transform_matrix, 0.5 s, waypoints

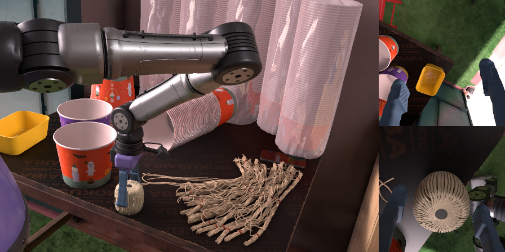R 245 -441 58, 0 0 -100, -87 50 0, 93. L 444 -29 447, 0 0 -100, 0 100 0, 100. Camera -610 -257 659, 84 -33 -42, -33 -94 8
right matrix: -0.497 -0.868 -0.002 0.245 -0.868 0.497 -0.001 -0.441 0.002 0.001 -1.000 0.058; gripper: 0.093
left matrix: -1.000 -0.001 0.000 0.444 -0.001 1.000 0.000 -0.029 0.000 0.000 -1.000 0.447; gripper: 0.100

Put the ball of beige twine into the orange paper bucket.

right matrix: -0.498 -0.867 0.000 0.245 -0.867 0.498 -0.001 -0.440 0.001 0.000 -1.000 0.050; gripper: 0.060
